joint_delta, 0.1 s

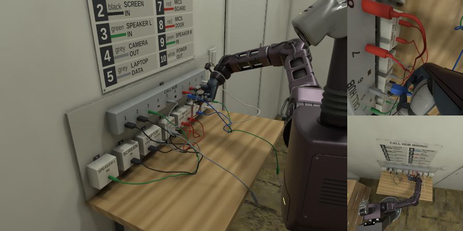R joints 5 113 -28 81 -10 64 -88, 437 -443 1076, 66 75 -5, -5 -2 -100, 3, tips 13 27 91, 15 48 94, 5 38 52, -9 36 46, -19 36 42. Torso joints 626. Base. Camera 194 498 1422, 30 -87 -40, -95 -31 -5

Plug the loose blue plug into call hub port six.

R500500500500500500500497t503515492i503485490m500500501r500499500l500500501 B500500500
